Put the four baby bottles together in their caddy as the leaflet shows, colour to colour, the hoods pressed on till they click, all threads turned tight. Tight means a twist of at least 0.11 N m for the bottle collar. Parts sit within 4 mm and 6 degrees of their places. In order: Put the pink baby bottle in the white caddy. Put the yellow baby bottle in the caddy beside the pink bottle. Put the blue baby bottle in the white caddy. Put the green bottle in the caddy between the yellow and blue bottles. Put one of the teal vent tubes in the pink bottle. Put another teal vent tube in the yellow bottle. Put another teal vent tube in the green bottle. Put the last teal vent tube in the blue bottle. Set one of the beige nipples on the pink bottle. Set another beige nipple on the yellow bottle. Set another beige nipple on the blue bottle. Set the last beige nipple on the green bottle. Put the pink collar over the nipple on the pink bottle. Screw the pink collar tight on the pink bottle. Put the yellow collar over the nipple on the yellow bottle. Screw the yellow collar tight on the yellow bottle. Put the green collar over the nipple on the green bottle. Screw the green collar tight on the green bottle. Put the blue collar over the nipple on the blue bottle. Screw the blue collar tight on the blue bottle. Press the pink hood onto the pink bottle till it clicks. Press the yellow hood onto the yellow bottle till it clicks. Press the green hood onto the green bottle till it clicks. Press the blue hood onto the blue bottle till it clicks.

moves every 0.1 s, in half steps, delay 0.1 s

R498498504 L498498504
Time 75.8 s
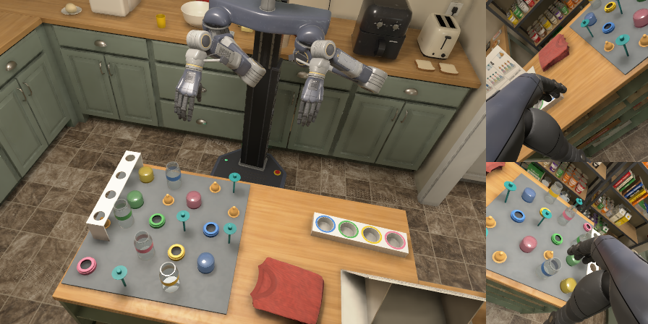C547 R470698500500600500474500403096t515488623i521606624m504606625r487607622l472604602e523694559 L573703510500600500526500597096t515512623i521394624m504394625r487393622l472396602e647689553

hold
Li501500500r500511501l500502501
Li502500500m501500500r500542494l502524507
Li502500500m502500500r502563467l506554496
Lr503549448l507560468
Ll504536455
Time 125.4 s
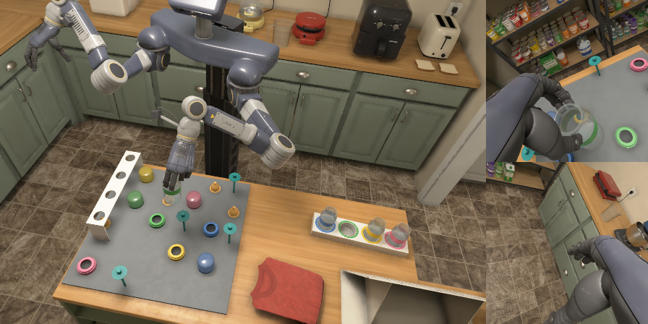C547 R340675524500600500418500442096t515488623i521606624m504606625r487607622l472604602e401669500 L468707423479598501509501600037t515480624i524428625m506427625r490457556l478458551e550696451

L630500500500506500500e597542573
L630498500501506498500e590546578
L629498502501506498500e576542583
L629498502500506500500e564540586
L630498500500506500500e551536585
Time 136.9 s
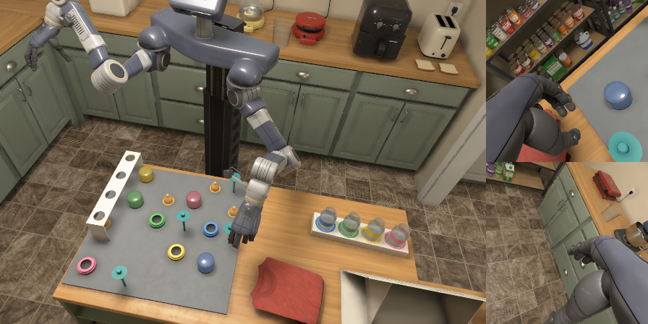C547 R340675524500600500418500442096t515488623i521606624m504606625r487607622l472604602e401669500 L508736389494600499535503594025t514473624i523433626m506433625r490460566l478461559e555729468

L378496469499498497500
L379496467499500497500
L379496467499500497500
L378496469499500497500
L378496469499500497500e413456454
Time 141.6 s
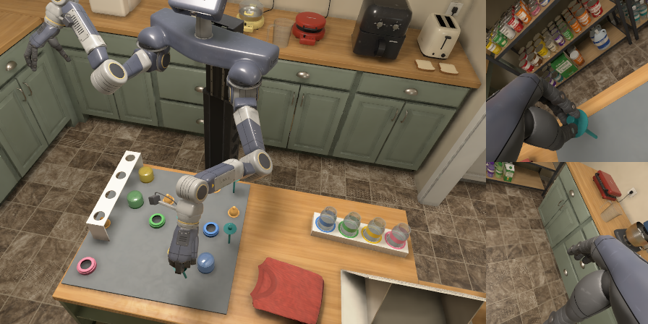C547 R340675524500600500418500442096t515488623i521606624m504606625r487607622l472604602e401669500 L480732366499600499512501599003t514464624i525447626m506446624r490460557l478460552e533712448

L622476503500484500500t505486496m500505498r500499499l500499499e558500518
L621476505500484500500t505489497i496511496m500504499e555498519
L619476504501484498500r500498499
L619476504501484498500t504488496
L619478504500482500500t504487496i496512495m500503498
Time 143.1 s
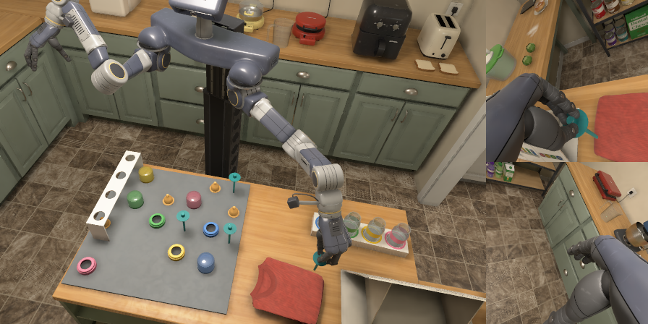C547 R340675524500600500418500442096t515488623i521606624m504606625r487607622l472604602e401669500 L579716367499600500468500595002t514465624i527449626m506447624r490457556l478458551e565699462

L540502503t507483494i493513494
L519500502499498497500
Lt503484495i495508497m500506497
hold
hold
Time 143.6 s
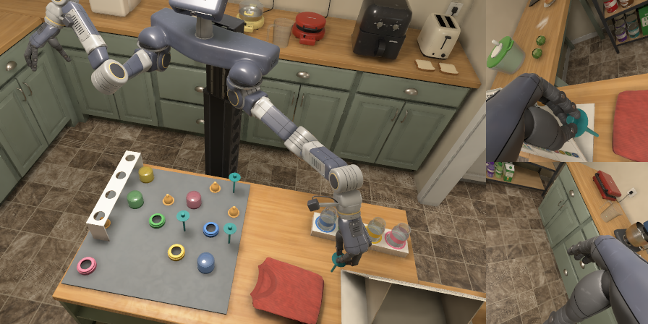C547 R340675524500600500418500442096t515488623i521606624m504606625r487607622l472604602e401669500 L587716367500600500466501594002t513464624i526448626m506446625r490457556l478458551e565697462

Li495512495m500507496
L498498504
B500501504
L498498504i495510496 B499504516
B499508533
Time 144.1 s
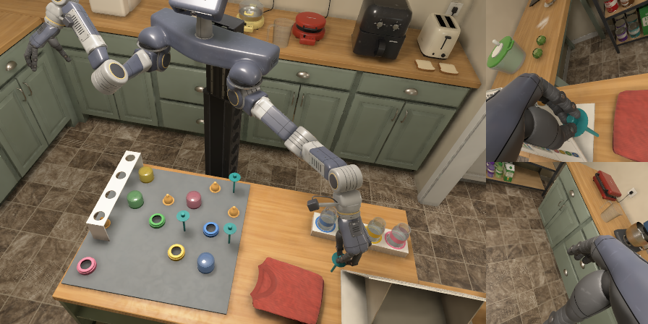C547 R341675524500600500419500442096t515488623i521606624m504606625r487607622l472604602e401669499 L588716367500600499465501594002t513463624i526448626m506446625r490457556l478458551e566698462

B498512548
B498515558
B497517564
L501498503499500502500 B497516565
B497515560
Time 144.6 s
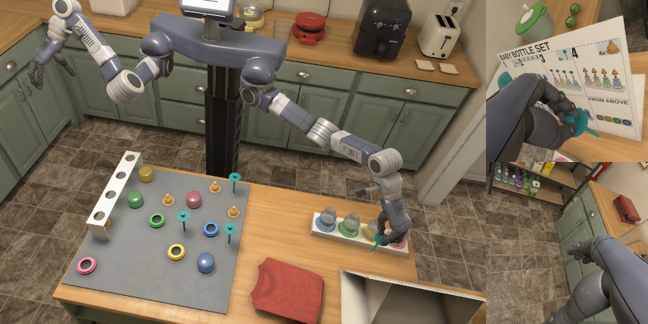C547 R357675496500600500431500428096t515488623i521606624m504606625r487607622l472604602e420669484 L628716388501600500448501586002t513463624i525446626m506446625r490457556l478458551e589698478

L493494506 B498512550
B499509537
B499505520
hold
hold
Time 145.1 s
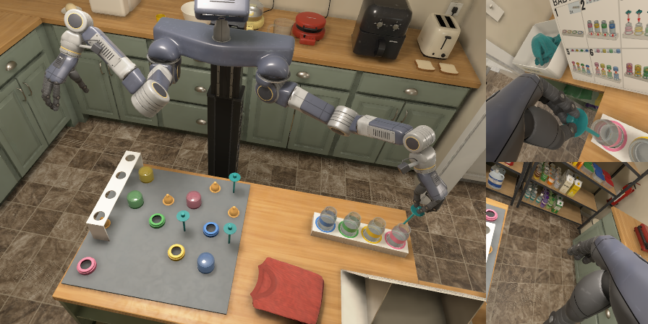C547 R375675475500600500444500417096t515488623i521606624m504606625r487607622l472604602e439669473 L661717414500600499435500576002t513463624i525446626m506446625r490457556l478458551e607698496

hold
hold
hold
L502510501493500506500
L498522499488500508500
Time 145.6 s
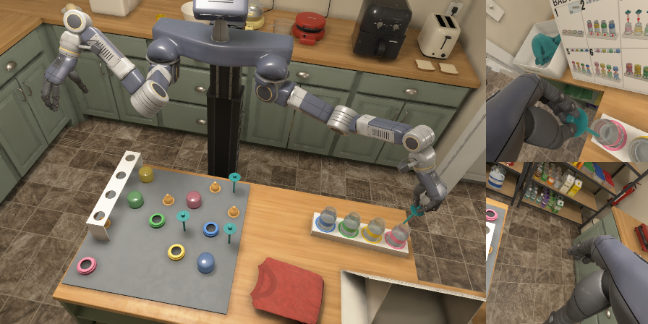C547 R374675475500600500444500417096t515488623i521606624m504606625r487607622l472604602e439669473 L660716414500600499435500576002t513463624i525446626m506446625r490457556l478458551e607698495

L496534500489500504500t503486495
L496542500
L497554501499500502500
L498564504
L498568504
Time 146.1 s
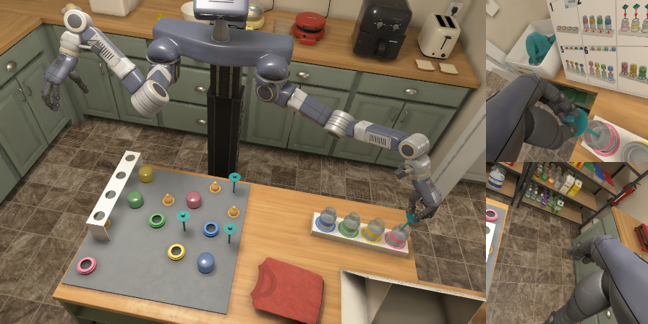C547 R374675475500600500444500417096t515488623i521606624m504606625r487607622l472604602e439669473 L660729413496600493435502576002t513463624i525446626m506446625r490457556l478458551e606708498

L498562504
L498546504
L499528502
L497512503
L497504503
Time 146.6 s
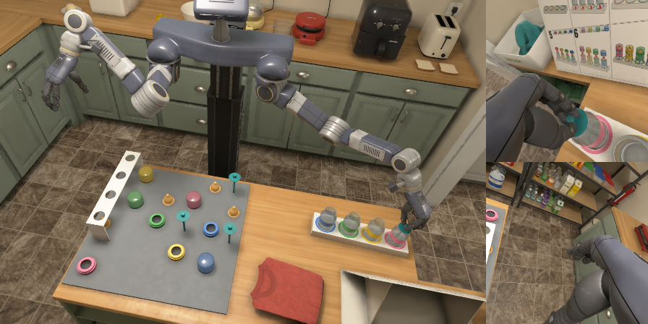C547 R374675475500600500444500417096t515488623i521606624m504606625r487607622l472604602e439669473 L660742413496600493435503576002t513463624i525446626m506446625r490457556l478458551e605714499

L498502504500500500500
hold
Lt502489497i497508497m500505498
Lt501496499i499503499m500502499
L498500504500502500500t500501500i500499500m500499500
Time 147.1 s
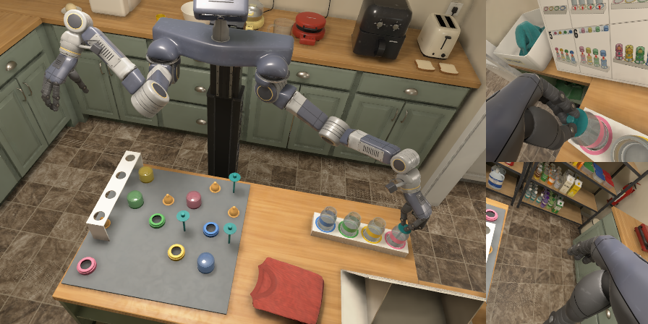C547 R374675475500600500444500417096t515488623i521606624m504606625r487607622l472604602e439669473 L660742413496600493435503576003t513464624i525446626m506446625r490457556l478458551e604715499

Lt500502500i500498500m500498500
Lt500503500i500497500m500496500
Lt500504499i500496499m500495500
Lt501509500i498489499m500490501r500502503l500501504
Lt502510501i498489499r500501503l500501503
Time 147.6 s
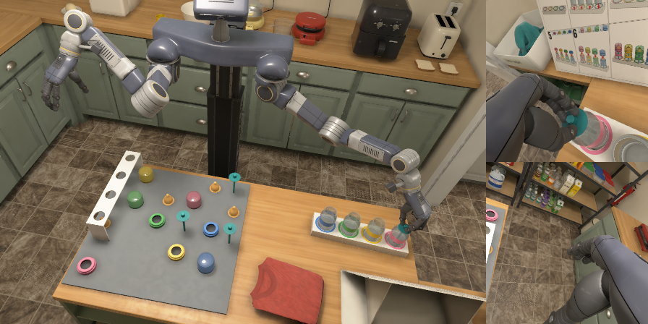C547 R374675475500600500444500417096t515488623i521606624m504606625r487607622l472604602e439669473 L660742413496600493436503576011t513467623i526441626m506441625r490457556l478459551e604715500

Lt503509501i499494500m501495501r500502506l501502506
L497494501m501497500r500501504l501500503
L495478502500502500500t500498500m501497500l500500503
L488458503500504500500m500498500r500500502l500500502
L459448503500508500500r500500502e507490508
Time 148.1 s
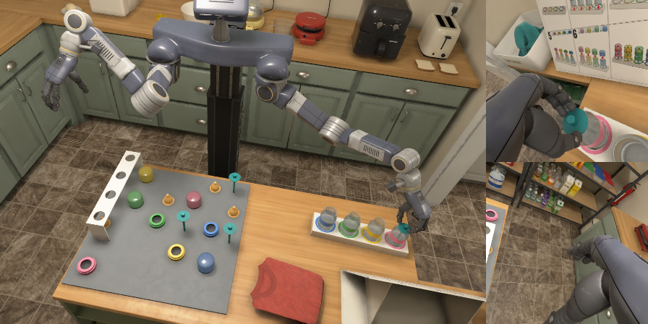C547 R374675475500600500444500417096t515488623i521606624m504606625r487607622l472604602e439669473 L660741413496600493436503577029t515477624i524433626m507433625r490459562l478460557e605714499

L428452504500512500500m500501500r500500502
L398466506501516498500r500500502l501500501
L379478506503518499500
L370488505502520501500e489534510
L369496504502522501500e488530508
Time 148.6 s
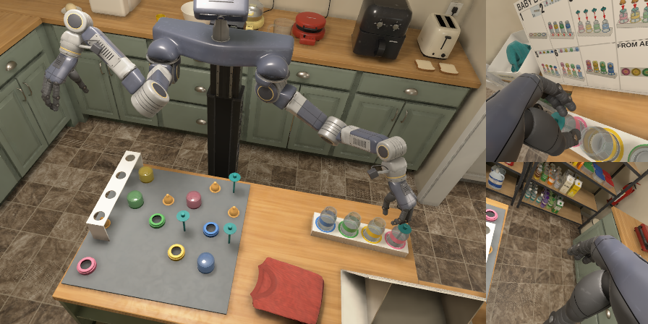C547 R374675475500600500444500417096t515488623i521606624m504606625r487607622l472604602e439669473 L638731414497600494446503584026t515474624i524433626m507433625r490459566l479460559e604719503

L370498507502524501500e484530501
L368498506502524501500r500501500e481526494
L368500506502524501500e482522487
L368500506502526501500e481518483
R497500503 L368498506503526499500e480512476
